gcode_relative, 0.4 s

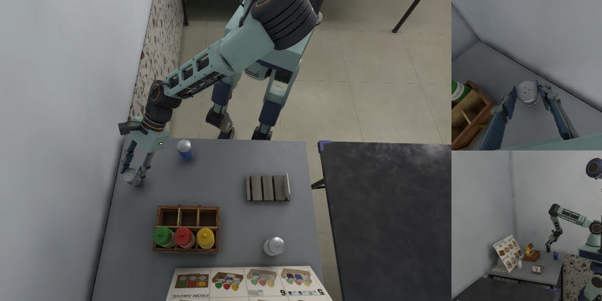R 636 -165 124, 68 -19 -71, -27 -96 0, 47. Base. Camera 759 194 872, -39 -16 -91, -43 90 3

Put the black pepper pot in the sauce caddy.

G91 G1 X19.4 Y63.0 Z51.0 A-0.3 B-0.4 C-0.5 S41.2
